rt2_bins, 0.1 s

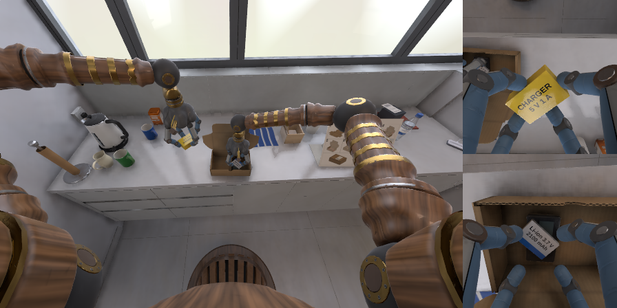R 664 -35 75, 0 0 -100, 70 71 0, 71, tips 0 -46 179, 45 0 179, 0 45 179, -45 0 179. L 598 201 325, 0 0 -100, -75 66 0, 69, tips 0 45 178, 39 0 178, 0 -43 178, -25 0 178. Base. Head 0 52. Camera 114 1 828, 62 0 -79, 0 -100 0

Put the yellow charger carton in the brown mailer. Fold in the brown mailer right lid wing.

0 126 128 139 129 128 128 172 128 130 127 124 128 127 128 125 127 132 128 127 131 119 117 128 128 127 184 128 128 128 128 128 128 128 128 128 128 128 128 128 128 128 128 128
